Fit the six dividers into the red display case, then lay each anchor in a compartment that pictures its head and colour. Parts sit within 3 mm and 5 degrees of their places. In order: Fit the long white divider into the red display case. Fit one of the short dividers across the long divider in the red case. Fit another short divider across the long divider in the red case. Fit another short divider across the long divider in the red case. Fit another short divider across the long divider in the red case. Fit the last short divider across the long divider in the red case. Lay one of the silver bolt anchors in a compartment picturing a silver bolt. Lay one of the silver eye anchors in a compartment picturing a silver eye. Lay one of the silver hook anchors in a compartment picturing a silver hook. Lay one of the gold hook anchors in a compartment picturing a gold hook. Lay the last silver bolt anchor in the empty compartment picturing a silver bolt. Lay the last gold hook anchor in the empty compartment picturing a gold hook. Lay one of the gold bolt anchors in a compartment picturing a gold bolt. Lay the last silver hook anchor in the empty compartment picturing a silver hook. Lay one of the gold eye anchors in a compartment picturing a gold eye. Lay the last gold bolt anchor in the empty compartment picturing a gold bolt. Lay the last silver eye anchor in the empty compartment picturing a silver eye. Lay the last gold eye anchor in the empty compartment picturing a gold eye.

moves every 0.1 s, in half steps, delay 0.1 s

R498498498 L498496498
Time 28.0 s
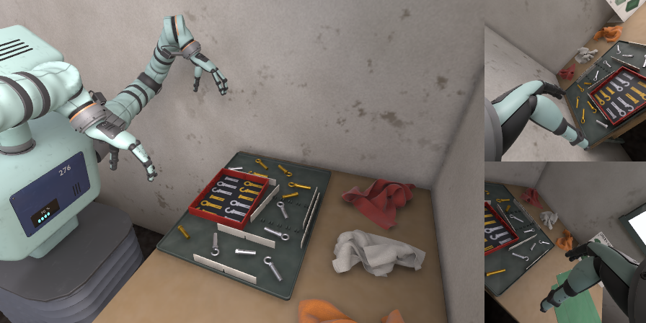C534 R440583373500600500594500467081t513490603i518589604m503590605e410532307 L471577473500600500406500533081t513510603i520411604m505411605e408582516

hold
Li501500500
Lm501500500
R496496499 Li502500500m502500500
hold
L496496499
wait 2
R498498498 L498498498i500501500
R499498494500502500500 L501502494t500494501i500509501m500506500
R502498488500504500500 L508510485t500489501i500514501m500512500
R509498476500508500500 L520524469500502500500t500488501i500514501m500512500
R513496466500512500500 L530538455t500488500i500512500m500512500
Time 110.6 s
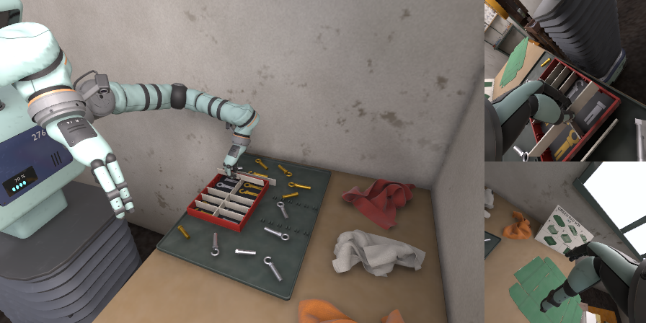C534 R451564332500600500569500428081t513490603i518589604m503590605e389510290 L487645451507598517553482583000t513466605i520454605m506456605e437590499

hold
L498500500502500502500
L498500498503500504500
L498500498
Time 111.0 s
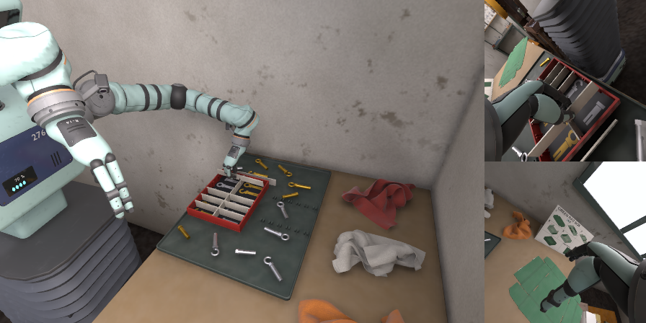C534 R451564332500600500569500428081t513490603i518589604m503590605e389510290 L487646452506598518553481583000t513466605i520454605m506456605e438590498

hold
L497498496
L495498495
L495498493498500502500
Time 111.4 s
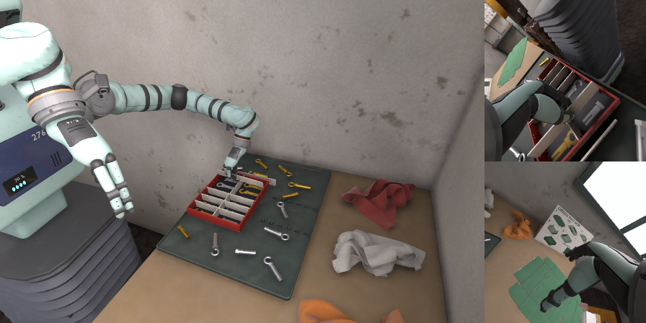C534 R451564332500600500569500428081t513490603i518589604m503590605e389510290 L487646451506598518553482583000t513466605i520454605m506456605e438590498

L495498495496500503500
L500498500487500506500
L501498506479500509500
L501498510477500509500
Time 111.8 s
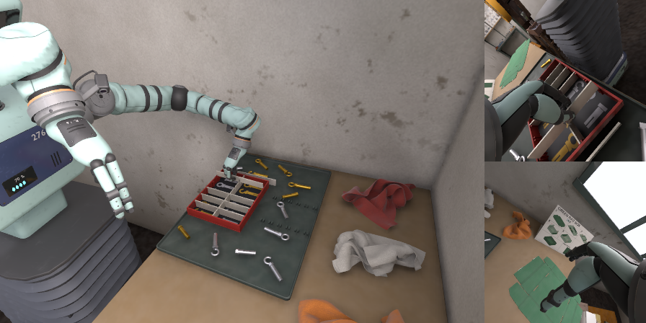C534 R451564332500600500569500428081t513490603i518589604m503590605e389510290 L487647450502599511554490584000t513466605i520454605m506456605e438592498

L501500508481500509500
L501498504489500506500
hold
hold
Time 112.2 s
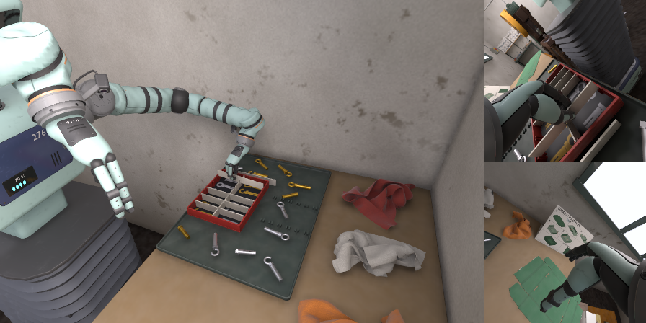C534 R451564332500600500569500428081t513490603i518589604m503590605e389510290 L488647452496600499554503584000t513466605i520454605m506456605e438593497

hold
L498490498
L498484498
L496480499
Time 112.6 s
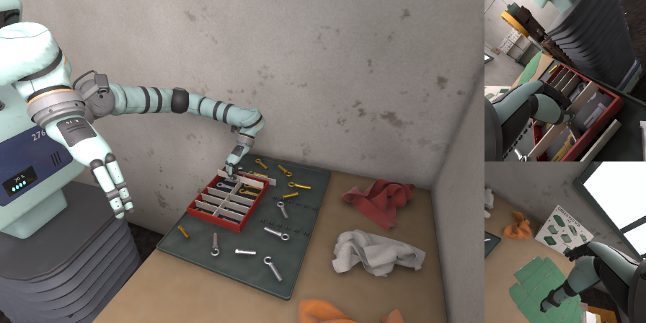C534 R451564332500600500569500428081t513490603i518589604m503590605e389510290 L488646452496600499554502584000t513466605i520454605m506456605e438592497

L496476501
L498478500
L498482498
hold
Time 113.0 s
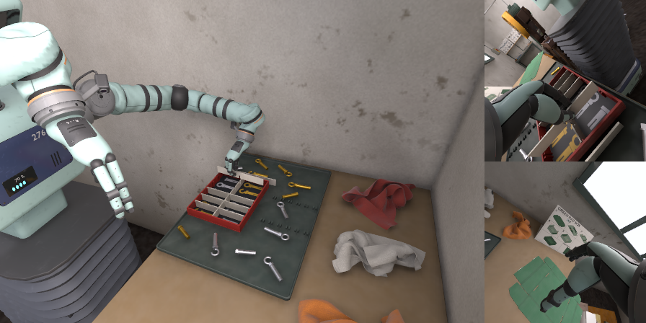C534 R451564332500600500569500428081t513490603i518589604m503590605e389510290 L487642452497600499554502584000t513466605i520454605m506456605e438590498

L498494498
hold
hold
L496496499504500497500
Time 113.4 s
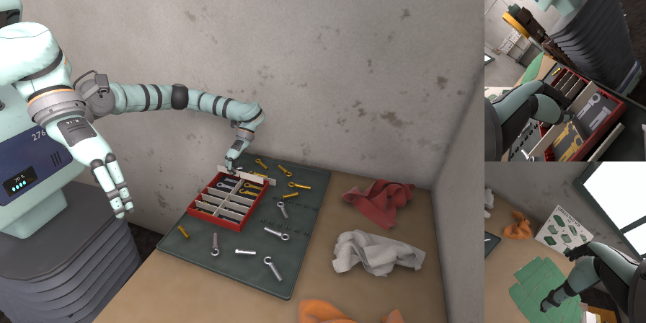C534 R451564332500600500569500428081t513490603i518589604m503590605e389510290 L488642452496600499554502584000t513466605i520454605m506456605e438590498

L496496499507498493500
L495496497512498488500
L495498495518498483500
L495498495520496483500
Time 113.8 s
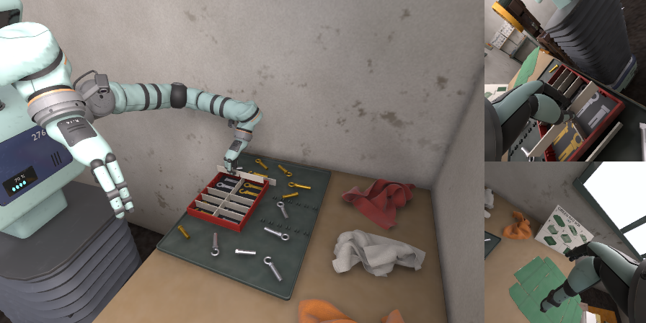C534 R451564332500600500569500428081t513490603i518589604m503590605e389510290 L487642451505599509553490584000t513466605i520454605m506456605e437589500

L493500495516496486500
L495502497509498493500
L498502498504500497500
hold
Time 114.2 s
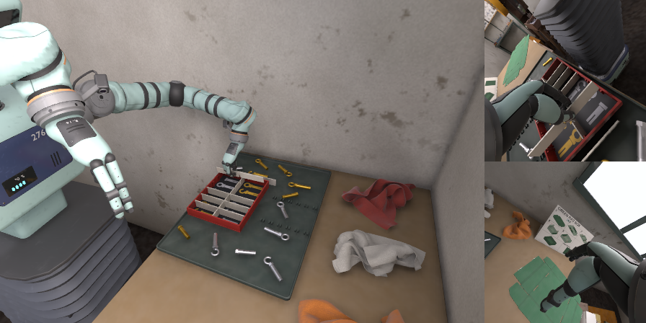C534 R451564332500600500569500428081t513490603i518589604m503590605e389510290 L487643451511598517550480584000t513466605i520454605m506456605e436588501

hold
hold
L498500498503502504500
L500502500503504506500
L500504500501504504500
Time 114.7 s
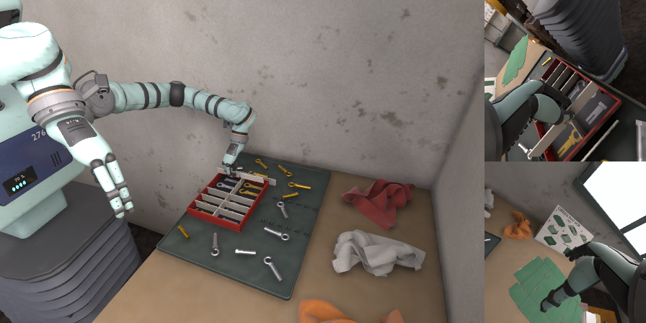C534 R451564332500600500569500428081t513490603i518589604m503590605e389510290 L487643451510598518551480583000t513466605i520454605m506456605e437588499

L498504498500502502500
L498504498
L496504499
hold
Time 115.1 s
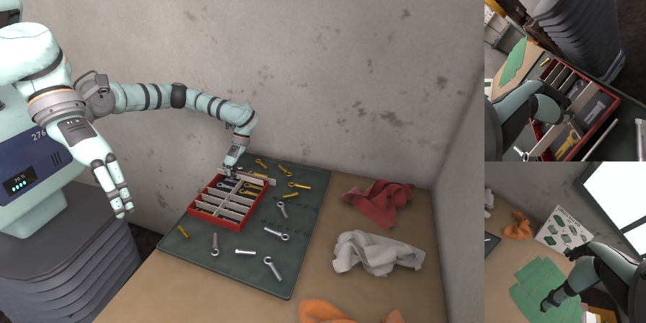C534 R451564332500600500569500428081t513490603i518589604m503590605e389510290 L487645451508598518553480583000t513466605i520454605m506456605e437590499

L496498501
L496498501502500502500
L498500500503500504500
L500500498
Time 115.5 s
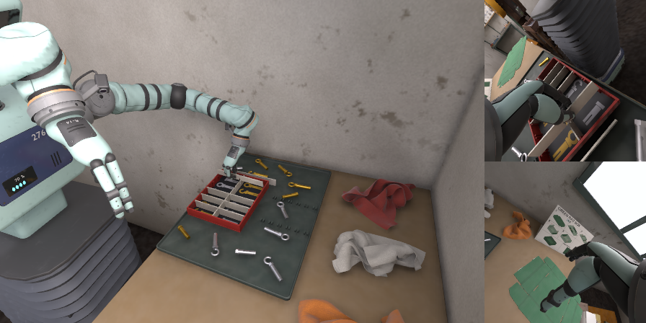C534 R451564332500600500569500428081t513490603i518589604m503590605e389510290 L487646451507598519553480582000t513466605i520454605m506456605e438590498

hold
L497498496
L495498495
L495498493498500502500
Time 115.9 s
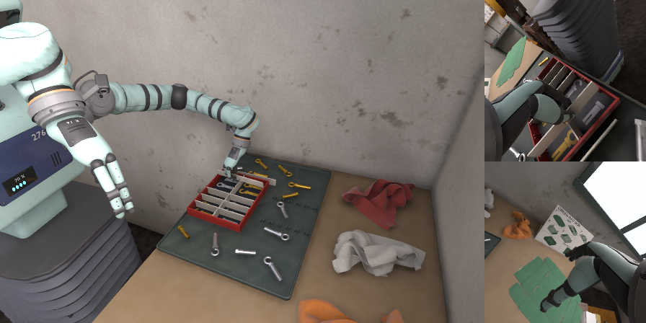C534 R451564332500600500569500428081t513490603i518589604m503590605e389510290 L487646451507598519553480582000t513466605i520454605m506456605e438590498

L495498495494500503500
L498498500487500506500
L501498506481500509500
L501498508479500509500
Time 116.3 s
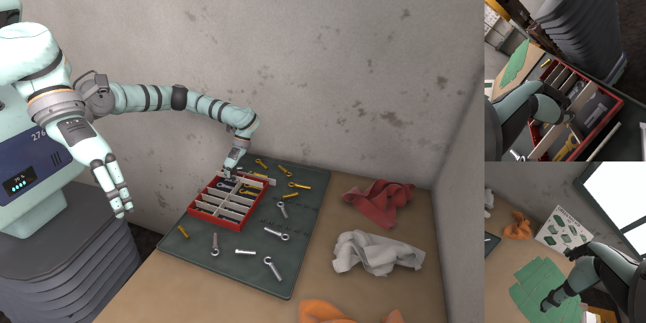C534 R451564332500600500569500428081t513490603i518589604m503590605e389510290 L487647451503599512554488584000t513466605i520454605m506456605e438591498

L501500508479500509500
L501498504
hold
L498496500500500500500
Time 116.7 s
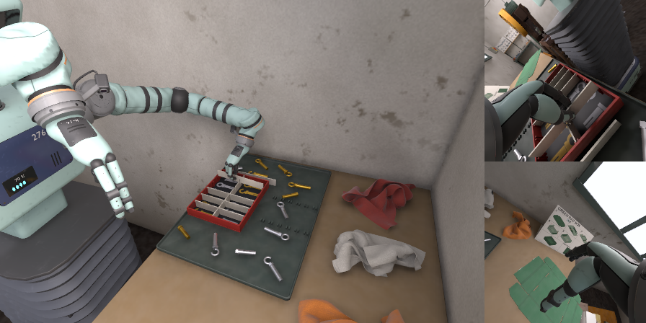C534 R451564332500600500569500428081t513490603i518589604m503590605e389510290 L487647452497600500554501584000t513466605i520454605m506456605e438593497

hold
hold
L498490498
L498484498
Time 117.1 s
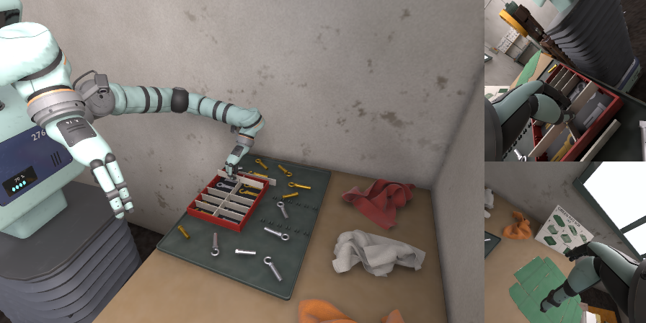C534 R451564332500600500569500428081t513490603i518589604m503590605e389510290 L487647452497600500554501584000t513466605i520454605m506456605e438592497

L498480498
L498476498
L496478499
L496482499
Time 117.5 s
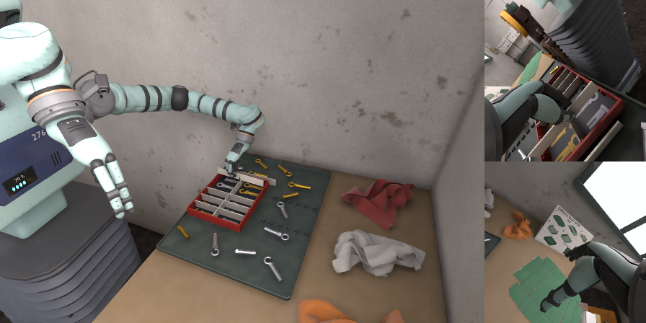C534 R451564332500600500569500428081t513490603i518589604m503590605e389510290 L488643452497600500554501584000t513466605i520454605m506456605e438590498

L498488500
hold
hold
hold
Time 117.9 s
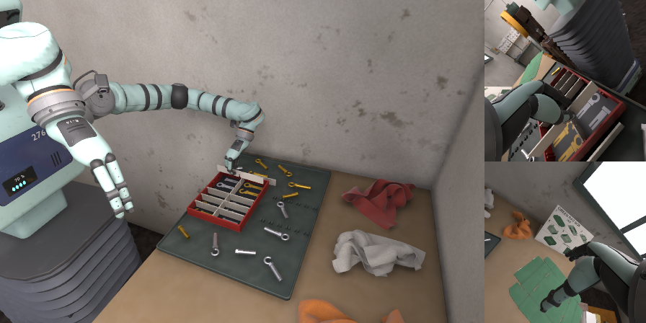C534 R451564332500600500569500428081t513490603i518589604m503590605e389510290 L487642452497600500554501584000t513466605i520454605m506456605e438590498

L495496497502498498500
L495496495505498493500
L493496495510496486500
L493496493513494480500
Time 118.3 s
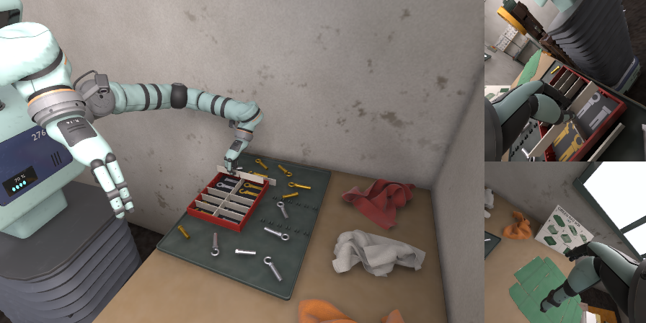C534 R451564332500600500569500428081t513490603i518589604m503590605e389510290 L487642451503600504552495585000t513466605i520454605m506456605e436589500

L491502493513494480500
L493506493512494484500
L495508495507496491500
L498506498501498496500
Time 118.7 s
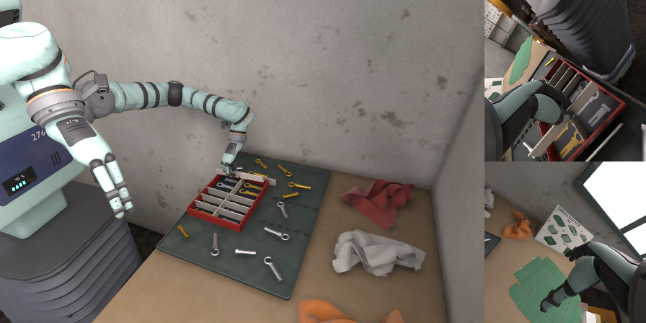C534 R451564332500600500569500428081t513490603i518589604m503590605e389510290 L487643450514598513547482586000t513466605i520454605m506456605e434588502

L498502500
hold
hold
L498492498502500500500
L498490498502502502500
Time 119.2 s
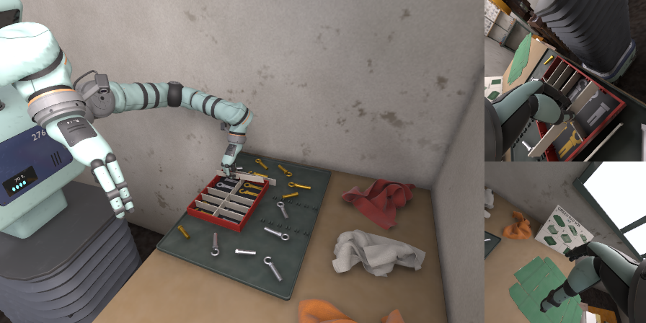C534 R451564332500600500569500428081t513490603i518589604m503590605e389510290 L487644450514598513547482586000t513466605i520454605m506456605e433589502

L500488500507504505500
L500490502509506507500
L500492502509506507500
L500494500507504505500
